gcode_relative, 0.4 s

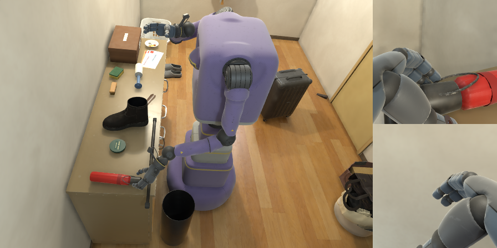R 396 41 1368, 33 93 14, 94 -34 0, 83, tips 17 -11 104, 26 92 107, 7 92 107. L 446 487 835, 71 -5 -70, -8 -100 0, 53, tips 17 -6 106, 26 -74 107, 7 -74 107. Camera 333 1124 1985, -8 -66 -75, -99 1 11

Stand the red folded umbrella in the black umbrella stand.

T2 G91 G1 X0.0 Y0.0 Z0.0 A0.0 B0.0 C0.0 S40.1
T2 M100 (thumb) 0.2 -5.3 0.0
T2 M100 (index) 0.0 7.1 0.1
T2 M100 (middle) 0.0 7.1 0.1
